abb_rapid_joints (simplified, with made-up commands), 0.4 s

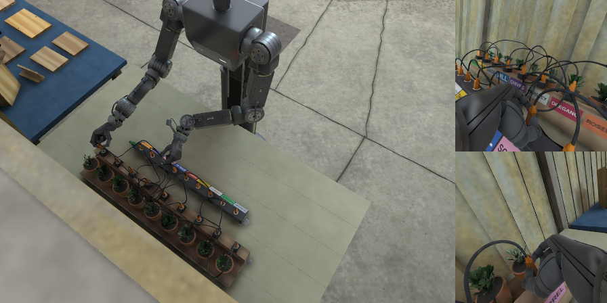R joints 16 13 -15 88 -15 -37 105, 656 -201 136, 73 50 -46, 57 -82 2, 2, tips 14 29 90, 15 49 92, 5 38 53, -9 36 46, -19 35 42. L joints 7 5 -45 89 -60 -56 139, 531 12 71, 75 -42 -51, -57 -81 -17, 3, tips 15 -27 91, 16 -48 91, 6 -38 53, -9 -36 47, -18 -35 43. Torso joints 823. Base. Camera 913 634 1314, -41 -29 -87, -58 82 0
T_ROB_R: MoveAbsJ [16.1,13.3,-14.6,87.9,-15.1,-36.9,105.5], v10, fine, tool0;
T_ROB_R: g_MoveTo 2.4;
T_ROB_R: Set_thumb [14.2,28.6,90.4];
T_ROB_R: Set_index [15.3,48.7,91.7];
T_ROB_R: Set_middle [5.4,38.4,52.6];
T_ROB_R: Set_ring [-8.6,36.2,46.4];
T_ROB_R: Set_little [-18.6,35.3,42.1];
T_ROB_L: MoveAbsJ [6.8,4.8,-44.8,89.1,-59.8,-55.7,138.9], v10, fine, tool0;
T_ROB_L: g_MoveTo 2.8;
T_ROB_L: Set_thumb [15.0,-27.4,90.6];
T_ROB_L: Set_index [15.9,-48.0,91.0];
T_ROB_L: Set_middle [5.7,-37.5,53.0];
T_ROB_L: Set_ring [-8.9,-35.8,46.8];
T_ROB_L: Set_little [-18.3,-35.1,42.7];
Set_torso [823.3];
Set_base [0.0,0.0,0.0];

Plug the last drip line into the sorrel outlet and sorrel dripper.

T_ROB_R: MoveAbsJ [15.3,11.6,-13.0,85.3,-18.7,-31.3,107.4], v30, fine, tool0;
T_ROB_R: g_MoveTo 0.0;
T_ROB_R: Set_thumb [15.4,39.8,85.4];
T_ROB_R: Set_index [18.2,37.8,84.6];
T_ROB_R: Set_middle [5.4,38.4,52.7];
T_ROB_R: Set_ring [-8.8,36.6,47.1];
T_ROB_R: Set_little [-18.3,35.3,42.0];
T_ROB_L: MoveAbsJ [6.9,4.5,-44.0,88.9,-57.0,-55.0,138.3], v10, fine, tool0;
T_ROB_L: g_MoveTo 0.0;
T_ROB_L: Set_thumb [16.8,-38.9,85.2];
T_ROB_L: Set_index [17.3,-38.6,86.1];
T_ROB_L: Set_middle [5.7,-36.8,53.6];
T_ROB_L: Set_ring [-9.1,-36.0,46.4];
T_ROB_L: Set_little [-17.9,-35.1,42.8];
